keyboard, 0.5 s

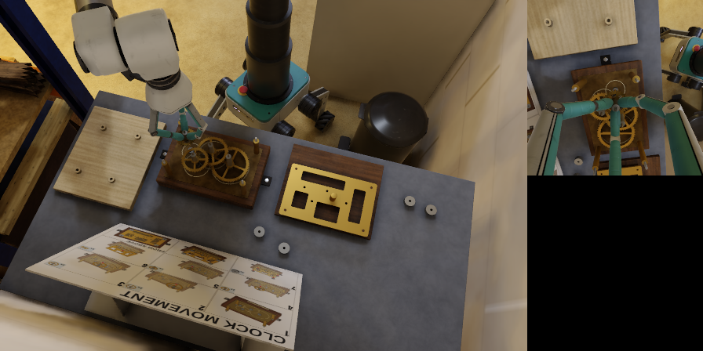R -169 767 411, 0 100 0, 81 0 59, 8, tips 0 -10 199, 10 5 199, -8 5 199. Base. Camera 872, 0 93 38, 100 0 0

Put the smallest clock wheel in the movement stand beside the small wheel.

> a3 f15 k1 x8
